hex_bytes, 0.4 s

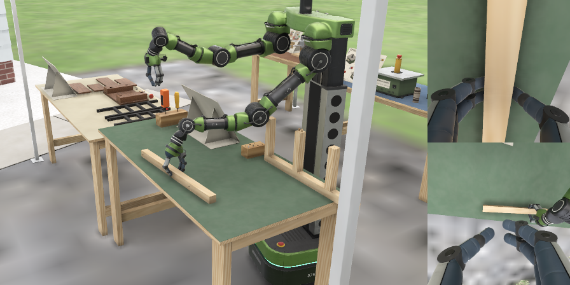R -293 621 2293, 7 99 -14, 73 -15 -67, 12, tips 0 -15 146, 12 14 147, -12 14 146. L -184 990 2031, 0 100 0, -81 0 -58, 29, tips 0 22 144, 12 -24 146, -12 -23 147. Base. Camera 1815, 0 38 92, 100 0 0

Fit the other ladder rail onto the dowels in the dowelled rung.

800800800800800800E5A8008008008008008008008008007FC7FB5CA800800800E40800800800800800800800800800800800800
